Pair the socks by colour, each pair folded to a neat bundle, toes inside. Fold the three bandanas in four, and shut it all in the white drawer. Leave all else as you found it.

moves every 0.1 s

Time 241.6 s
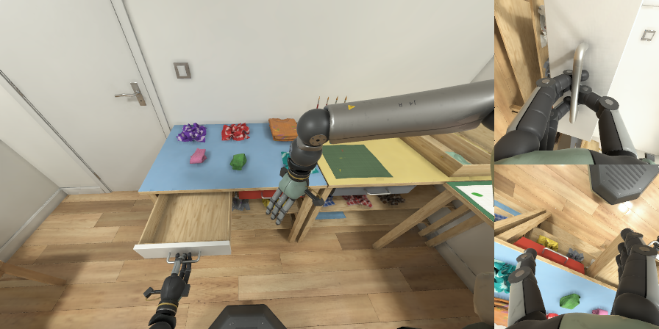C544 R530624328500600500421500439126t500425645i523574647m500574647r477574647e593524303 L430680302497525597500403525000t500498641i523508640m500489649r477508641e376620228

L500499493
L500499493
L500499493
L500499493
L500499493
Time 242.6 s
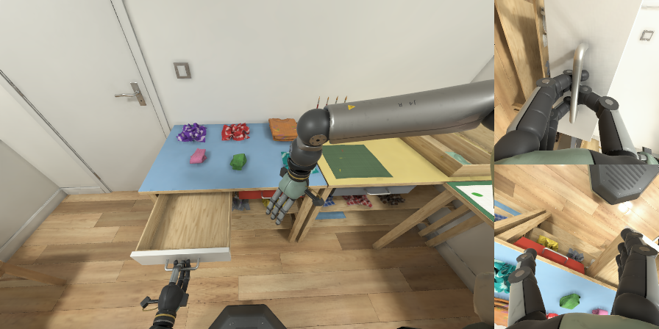C544 R530624328500600500421500439126t500425645i523574647m500574647r477574647e593524303 L431680296497525597500403525000t500498641i523508640m500488649r477508641e376619222

L500499493
L500499493
L500499493
L500499493
L500499493
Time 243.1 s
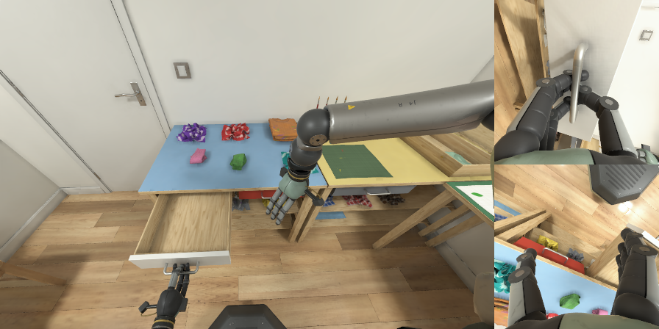C544 R530624328500600500421500439126t500425645i523574647m500574647r477574647e593524303 L431680293497525597500403525000t500498641i523508640m500488649r477508641e377619220

L500499493
L500499493
L500499493
L500499493
L500499493
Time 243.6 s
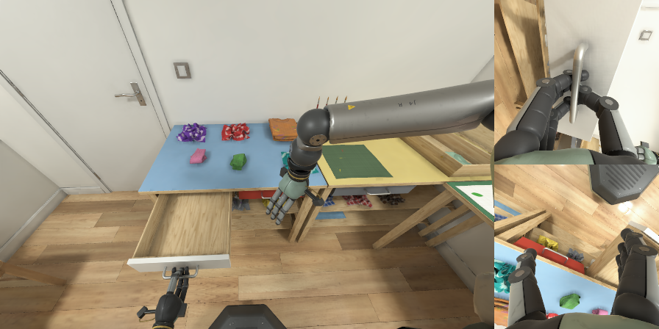C544 R530624328500600500421500439126t500425645i523574647m500574647r477574647e593524303 L431680289497525597500403525000t500498641i523508640m500488649r477508641e377619217

L499499493
L499499493
L500499493
L500499493
L500499493
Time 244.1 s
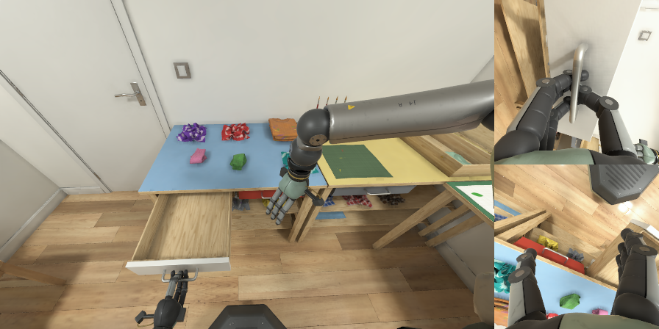C544 R530624328500600500421500439126t500425645i523574647m500574647r477574647e593524303 L431680287497524597500403524000t500498641i523508640m500488649r477507641e377619214

L500499491
L500499499500500500500
Lt500478484
hold
hold
